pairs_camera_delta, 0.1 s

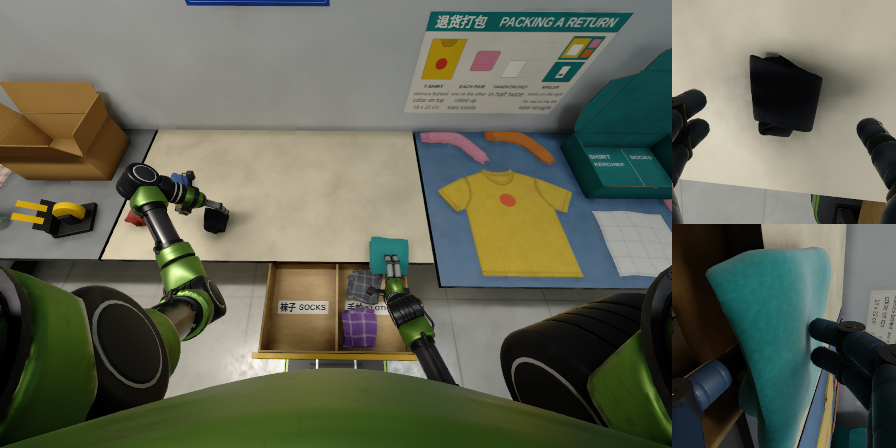R 177 134 898, 0 -65 76, 0 -76 -65, 36, tips 0 -27 145, 12 26 146, -12 27 146. L -430 -45 879, -6 24 97, 100 3 5, 110, tips 0 64 146, 12 -63 147, -12 -63 146. Base. Head 0 62. Camera 1665, 0 -47 -88

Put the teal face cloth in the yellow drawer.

R: position x=-1 y=+0 z=-2 grip=-8 thumb thumb_x=+0 thumb_y=+5 thumb_z=+0 index index_x=+0 index_y=-5 index_z=+0 middle middle_x=+0 middle_y=-4 middle_z=+0 | L: grip=+1 thumb thumb_x=+0 thumb_y=+0 thumb_z=+0 index index_x=+0 index_y=-1 index_z=+0 middle middle_x=+0 middle_y=+0 middle_z=+1 | base forward=+0 left=+0 turn_left=+0.0 | head pan=+0.2 tilt=+0.0
